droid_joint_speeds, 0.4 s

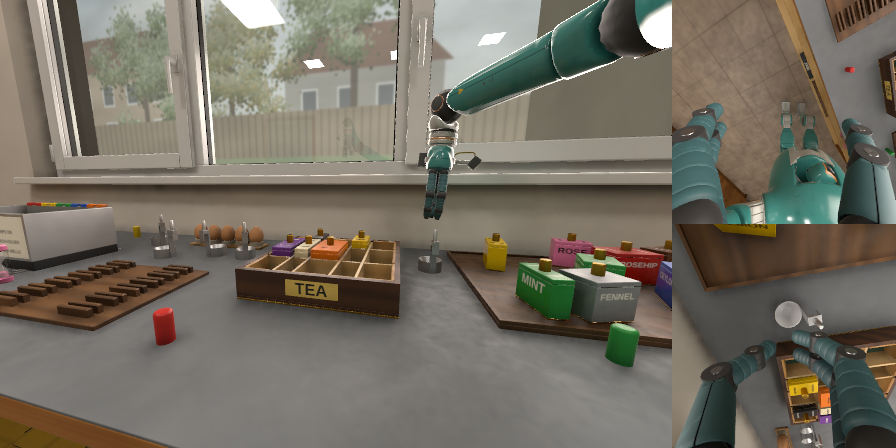R joints 61 110 -53 71 -63 81 46, 409 -645 138, 5 8 -100, -43 90 5, 18, tips 0 -18 145, 12 17 146, -12 17 147. L joints 142 58 -76 75 -61 115 -34, 486 145 416, 0 0 -100, 0 -100 0, 126, tips 0 75 145, 12 -74 147, -12 -74 147. Torso joints 415. Base. Head -46 9. Camera 165 -67 204, 69 -71 -16, -72 -70 0

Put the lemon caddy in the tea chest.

[-0.28, 0.32, -0.36, -0.12, 0.43, -0.20, -0.38, 0.86, 0.000, 0.000, 0.000, 0.000, 0.000, 0.000, 0.000, 0.000, 0.000, 0.00, 0.00, 0.00, 0.00, 0.00, 0.00, 0.00, 0.00, 0.000, 0.000, 0.000, 0.000, 0.000, 0.000, 0.000, 0.000, 0.000, 0.000, 0.000, 0.000, 0.000, 0.00, 0.00]
